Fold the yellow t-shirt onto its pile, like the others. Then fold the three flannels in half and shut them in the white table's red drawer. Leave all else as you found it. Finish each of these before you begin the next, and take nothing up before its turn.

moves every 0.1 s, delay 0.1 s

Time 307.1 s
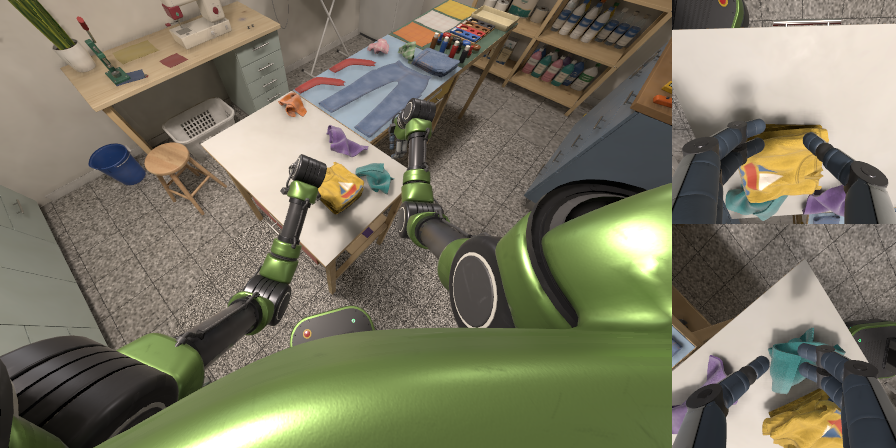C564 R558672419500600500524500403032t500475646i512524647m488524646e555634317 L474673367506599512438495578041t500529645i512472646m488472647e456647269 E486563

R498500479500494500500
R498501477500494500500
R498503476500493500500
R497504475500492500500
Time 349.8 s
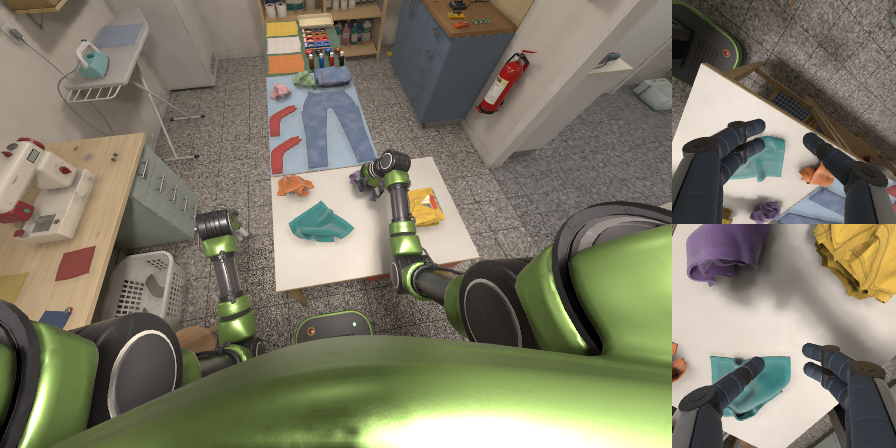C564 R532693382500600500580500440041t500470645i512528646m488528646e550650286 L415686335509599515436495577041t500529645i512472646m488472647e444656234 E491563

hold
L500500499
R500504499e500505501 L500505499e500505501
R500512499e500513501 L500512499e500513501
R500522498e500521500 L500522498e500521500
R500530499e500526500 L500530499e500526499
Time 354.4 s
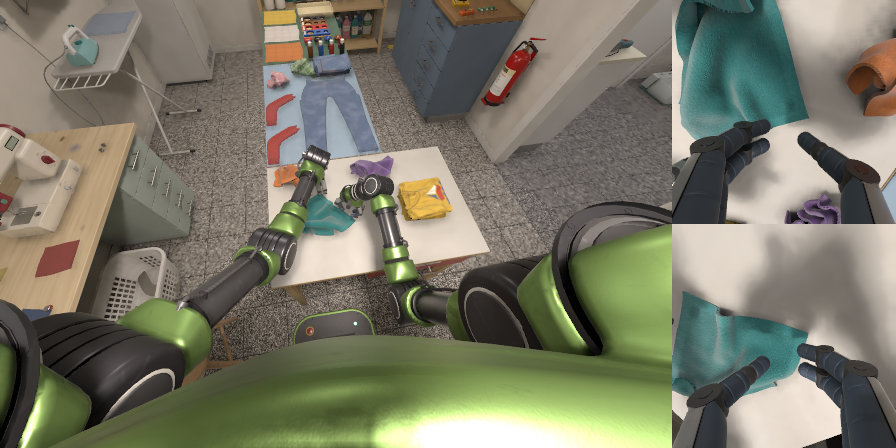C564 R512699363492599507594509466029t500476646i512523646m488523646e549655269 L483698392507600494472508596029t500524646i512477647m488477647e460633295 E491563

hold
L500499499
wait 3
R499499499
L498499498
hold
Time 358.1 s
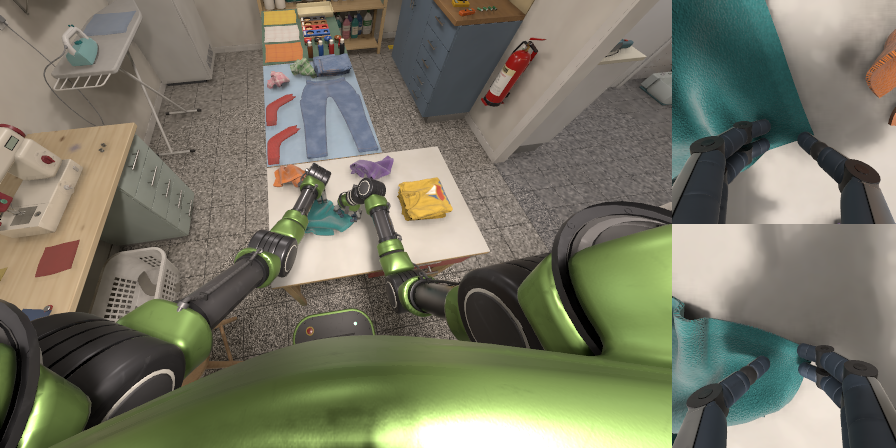C564 R511714365499600501597502476029t500476646i512523646m488523646e547653275 L482714392505600501479500598029t500524646i512477647m488477647e460633294 E491563

R499503499 L500502498
R499503499 L500503498
R499503499 L500503499
R500503499 L499503499
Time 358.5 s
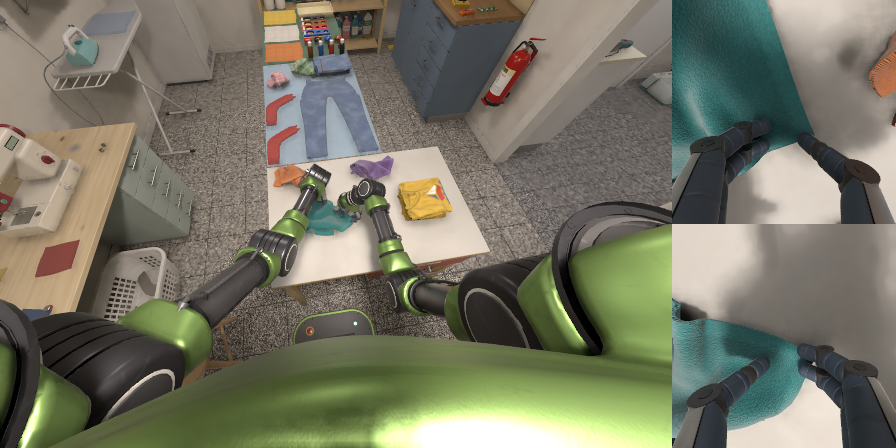C564 R511715365499600501597502476029t500476646i512523646m488523646e547653276 L483715392505600501479500598029t500524646i512477647m488477647e460633295 E491563

R500503499 L499503499
Lt500501500
L499503499
hold
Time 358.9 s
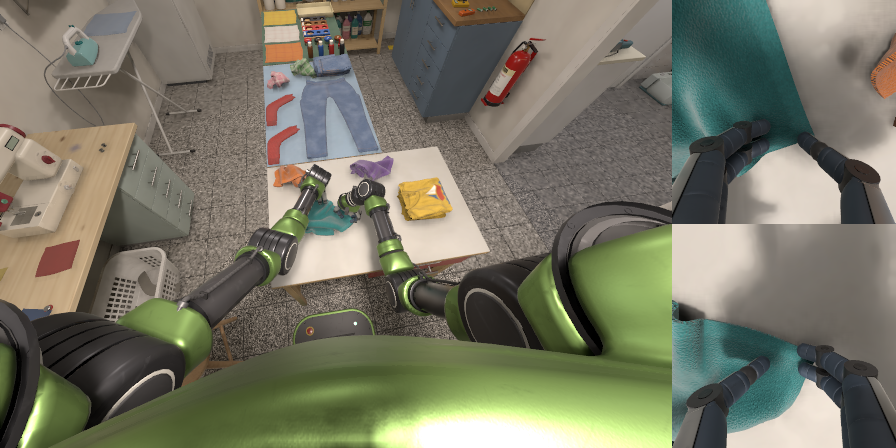C564 R511716366499600502597502476029t500476646i512523646m488523646e547653276 L483716393505600501479500598029t500523646i512477646m488477647e461633296 E491563

Lt500501500
hold
Rm500501501
Ri500501501
Rt500505500i500496501m500496501 Lt500495500i500505500m500505500
R500502499i500495500m500495500
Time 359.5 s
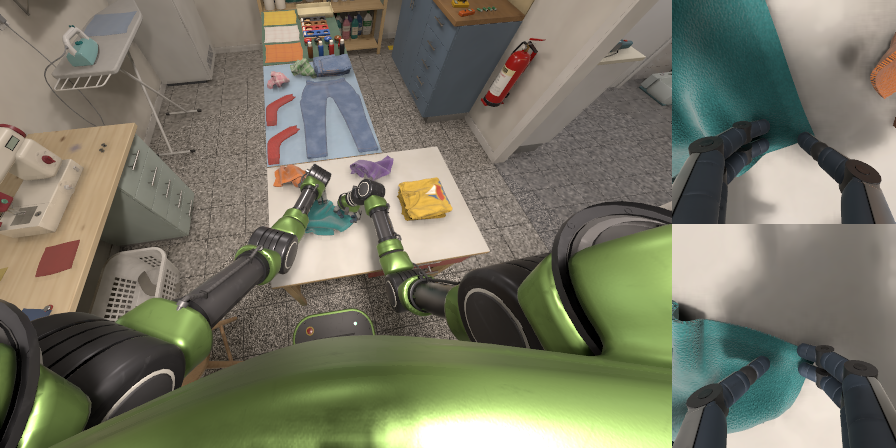C563 R511716366499600502597502476029t500476646i512523647m488523647e547653276 L483716393505600501479500598030t500524645i512476646m488477647e461632297 E491563

R500503499t500505500i500494500 Lm500505500
Rt500505500i500494500m500494500 Lt500495500i500504500m500506500
R499502499t500505500i500495500m500495500 Lt500495500i500504500m500505500
Rt500505500i500495500m500495500 Lt500495500m500505500
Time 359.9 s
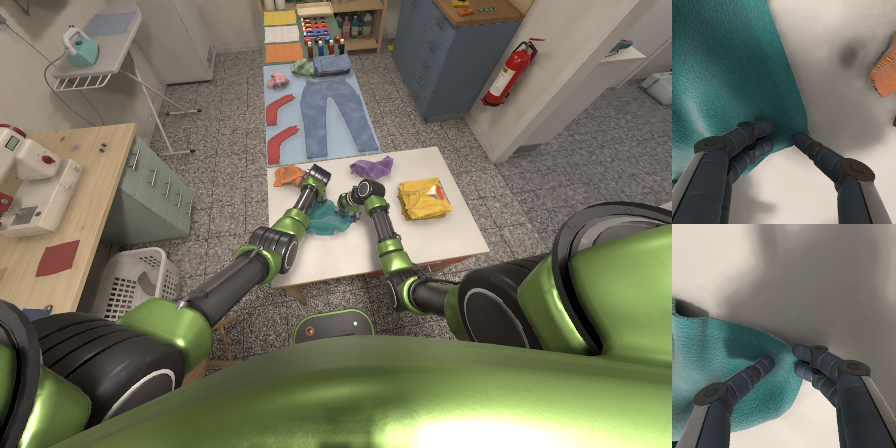C563 R511716366499600502597502476018t500482646i512517647m488517647e547653277 L483716393505600501479500598019t500518645i512481646m488483647e461632297 E491563

Rt500505500i500495500m500495500 Lt500495500i500504501m500506500
Rt500505500i500495500m500495500 Lt500495500i500504501
R500503499t500505500i500495500 L499503497t500495500m500506500
Rt500505500i500495500m500495500 Lt500495500i500505500m500506499
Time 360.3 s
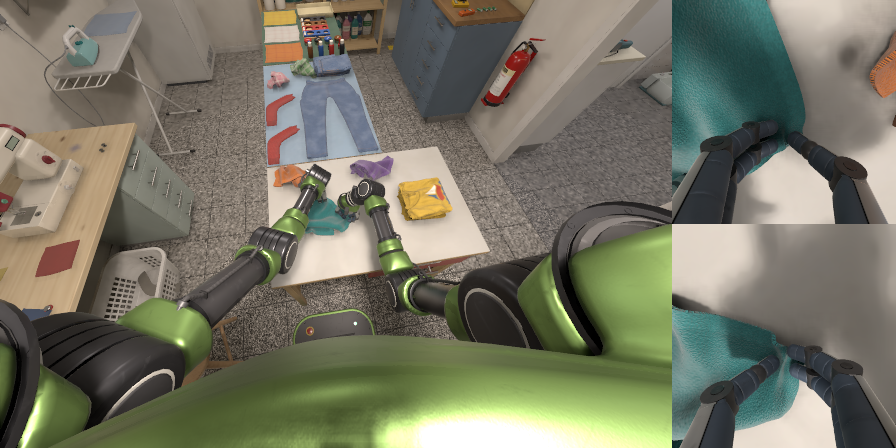C563 R511716366499600502597502476007t500487646i512511647m488512646e547653277 L483716393505600501479500598008t500512645i512485646m488488647e461632296 E491563

Rt500506500i500495500m500495500 Lt500495500i500505500m500506500
Rt500506500i500495500 L499503498t500495500m500506500
R500503498t500501500i500494500m500495500 Lt500495500i500504500m500505500
R500503498t500500499i500493499m500494500 Lt500494499i500504500m500507499
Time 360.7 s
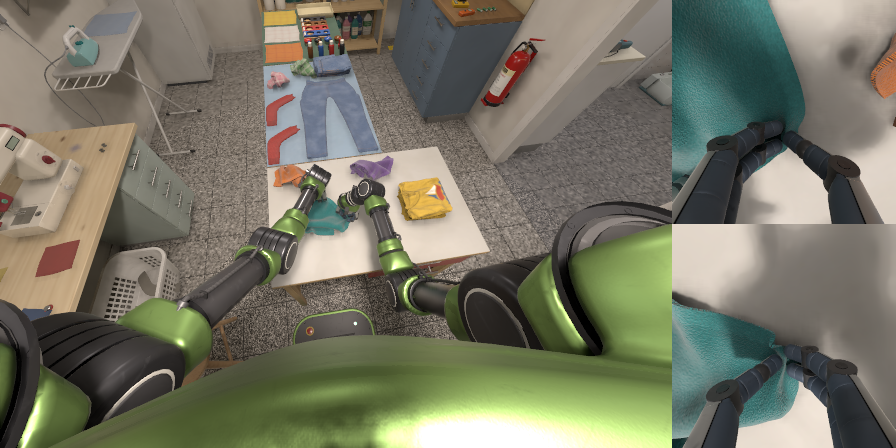C563 R511716366499600502597502476002t500490647i512509648m488509647e547653277 L483716393505600501479500598000t500508646i512490646m488492647e461632297 E491563

Ri500498499 Lt500498499i500504500m500507499
Rm500493499 Lt500499499i500505500m500503499
Rt500508497i500494497m500495497 Li500505500
R499502499t500518492i500486494m500488494 Li500505500
Rt500527485i500478489m500481489 L499503498i500501500m500503499
R500502499t500529483i500476488m500479488 Lt500489494i500508496m500510495
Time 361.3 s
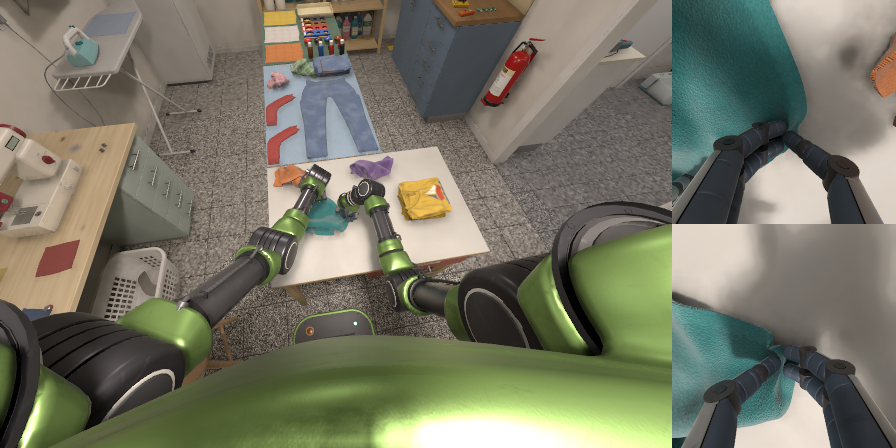C563 R511716366499600502597502476000t500489646i512506647m488505647e547653277 L483715393505600501479500598000t500508646i512494647m488494648e461632296 E491563

R500503499i500477488 L499503498t500479488i500515492m500518491
Rm500480489 Lt500473483i500521488m500524487
Rt500527484 L499502498i500520489m500523488
Lt500477486
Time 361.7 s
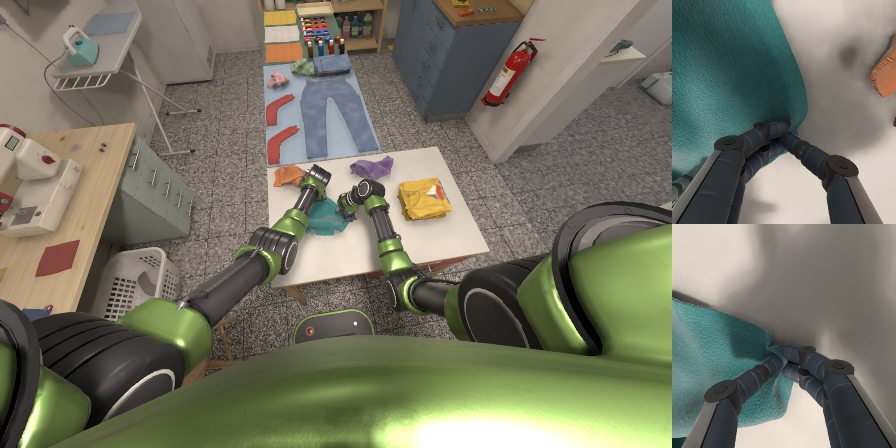C563 R511716366499600502597502476000t500490645i512506647m488505646e547653277 L483716393505600501479500598000t500502642i512497645m488497646e461632296 E491563

L499502498
L499503498m500519489
hold
hold
hold
L499503498
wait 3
R500503498
hold
L499504498
hold
L499503498
hold
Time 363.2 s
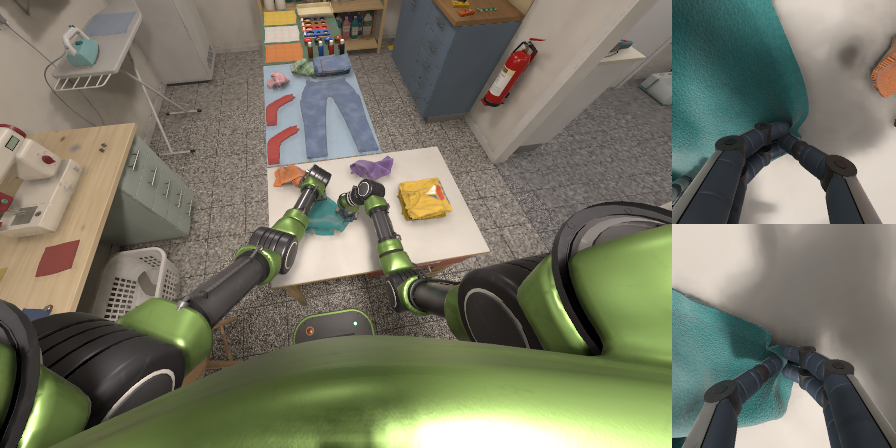C563 R511716366499600502597502476000t500490645i512506647m488505646e547653277 L483716393505600501479500598000t500502642i512497645m488498646e461632297 E491563

hold
R500502499 L499501498t500480488i500517491
R499501500 L499499498t500491494i500508495m500509494
R498500500 L499496498t500511501i500489500m500490499
R498499501 L499494498t500526503i500477502m500483501
R497498501 L500492498t500527503i500477502m500475501
R496498502 L500491498500500501500t500526502i500482502m500480502
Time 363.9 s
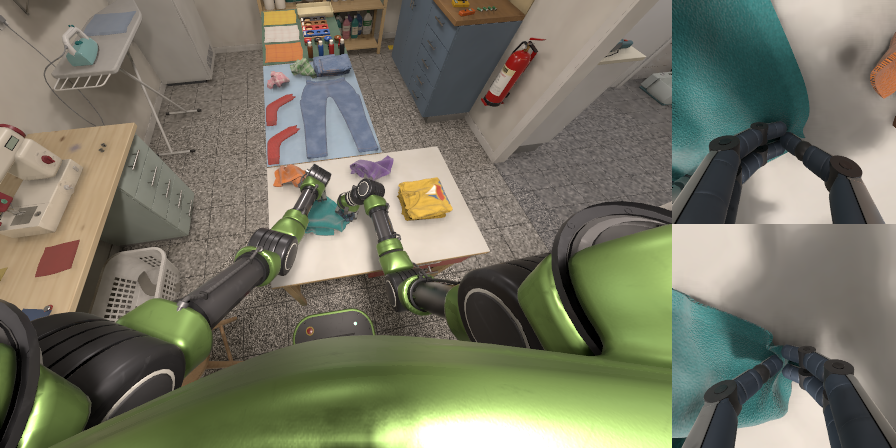C564 R511716366499600501597502476000t500490645i512506647m488504646e547653276 L482715392505600501479500598002t500509643i512490645m488492645e460633295 E491563

R496498502 L500490498t500518500
R496498503 L500490497500500502500t500504500
R496498503 L499491497500500502500t500497500
R495498504 L499492496499500503500
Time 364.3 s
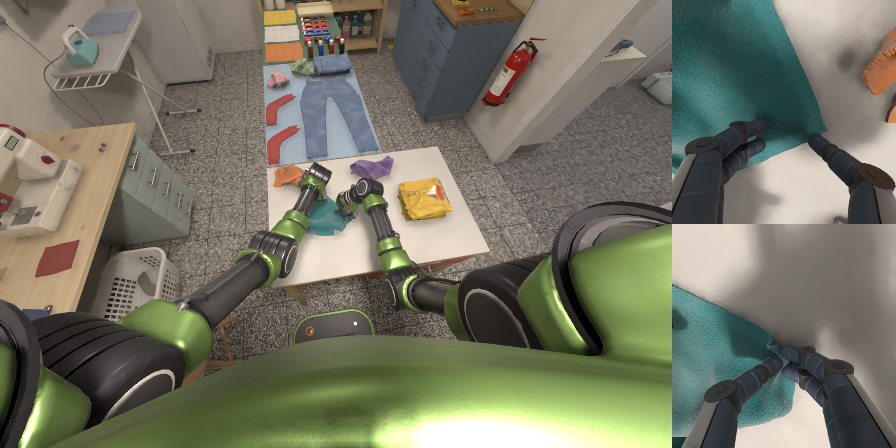C564 R510715367499600501597502476000t500490645i512506647m488504646e547653277 L483712392504600501479500598046t500535645i512473647m488472647e460634294 E491563

R495498503 L499493496t500496500
R496498503 L499494495499500502500
R496498502 L499495495
R497499502 L500495495500500502500
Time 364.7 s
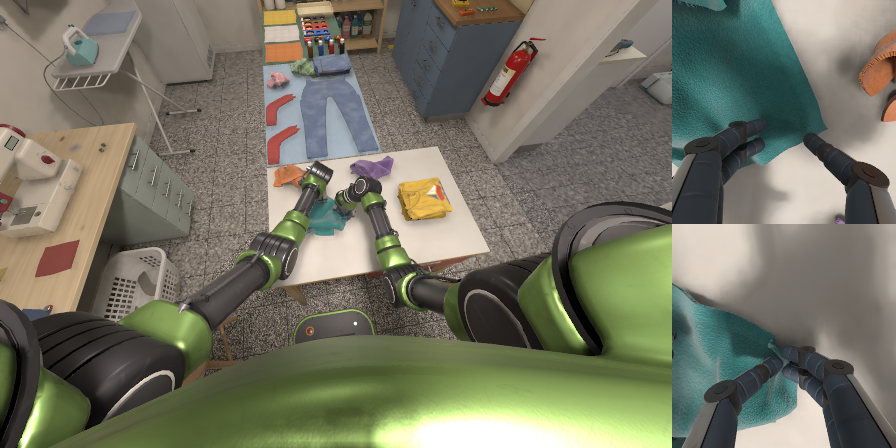C564 R508715368499600501597502476000t500490645i512505647m488504646e546652279 L482710391501600500479500598041t500530645i512472647m488472647e461635293 E491563

hold
hold
L499499499500500500500
hold
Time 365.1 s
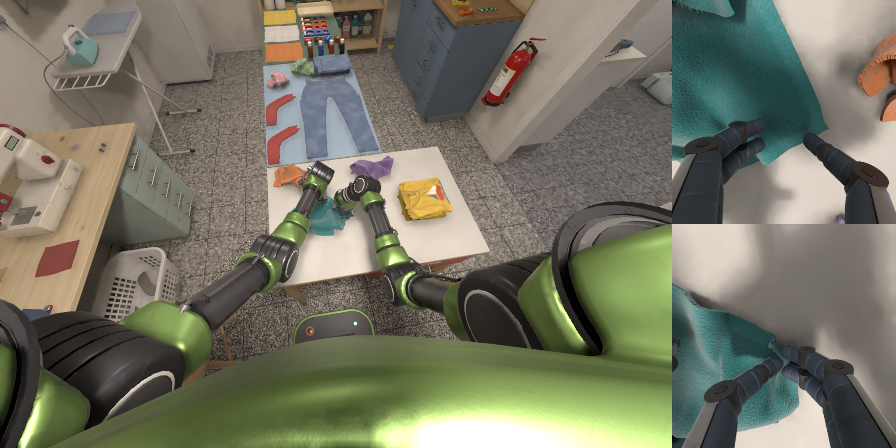C564 R508715369499600501597502476000t500490645i512505647m488504646e546652280 L482709390500600500479500598040t500529645i512472647m488472647e461635292 E491563

R499499499
hold
hold
L499501500
L498504501499500500500
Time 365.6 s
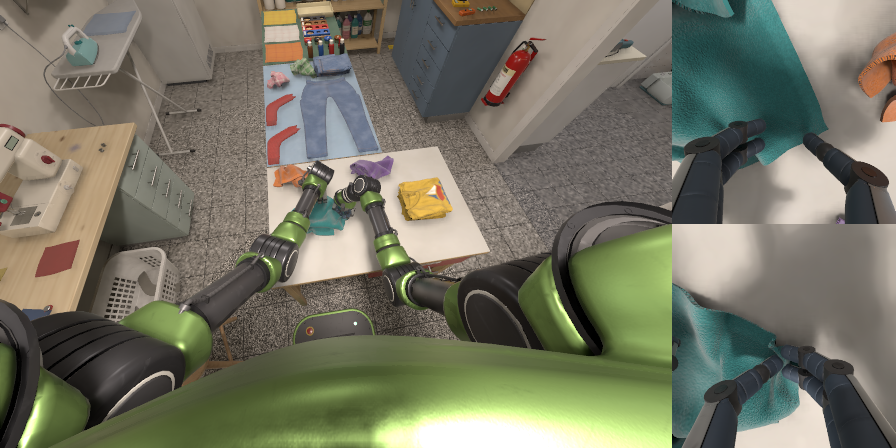C564 R508715369499600501597502476000t500490645i512505647m488504646e546652280 L482709390500600500479500598040t500529645i512472647m488472647e461635292 E491563

L497506503
L496508504
L495508504499500499500
L495507503
